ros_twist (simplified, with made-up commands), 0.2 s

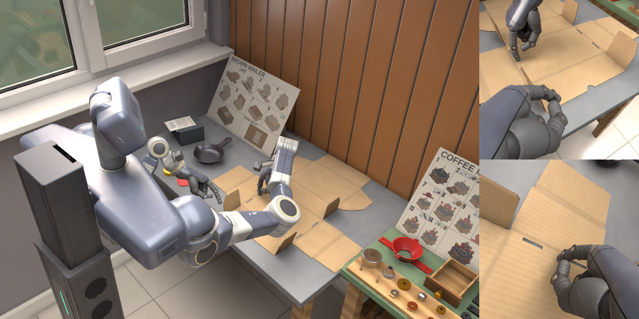R 599 -28 34, -9 -33 -94, 23 91 -34, 0, tips 33 78 94, 29 109 122, 5 40 64, -10 38 59, -22 38 55. L 353 76 92, -33 -52 -79, -93 31 18, 0, tips 33 -78 94, 29 -110 121, 5 -40 64, -10 -38 59, -22 -38 55. Base. Camera -392 -818 1175, 57 55 -61, 70 -72 1

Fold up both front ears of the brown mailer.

right_twist: {linear: {x: -0.011, y: -0.008, z: -0.036}, angular: {x: 0.00, y: 0.00, z: 0.00}}
right_gripper: {position: 0.000}
right_thumb: {thumb_x: 0.000, thumb_y: 0.000, thumb_z: 0.000}
right_index: {index_x: 0.000, index_y: 0.000, index_z: 0.000}
right_middle: {middle_x: 0.000, middle_y: 0.000, middle_z: 0.000}
right_ring: {ring_x: 0.000, ring_y: 0.000, ring_z: 0.000}
right_little: {little_x: 0.000, little_y: 0.000, little_z: 0.000}
left_twist: {linear: {x: -0.017, y: 0.002, z: -0.050}, angular: {x: -0.39, y: 0.33, z: 0.46}}
left_gripper: {position: 0.000}
left_thumb: {thumb_x: 0.000, thumb_y: 0.000, thumb_z: 0.000}
left_index: {index_x: 0.000, index_y: 0.000, index_z: 0.000}
left_middle: {middle_x: 0.000, middle_y: 0.000, middle_z: 0.000}
left_ring: {ring_x: 0.000, ring_y: 0.000, ring_z: 0.000}
left_little: {little_x: 0.000, little_y: 0.000, little_z: 0.000}
cmd_vel: {linear: {x: 0.000, y: 0.000}, angular: {z: 0.00}}
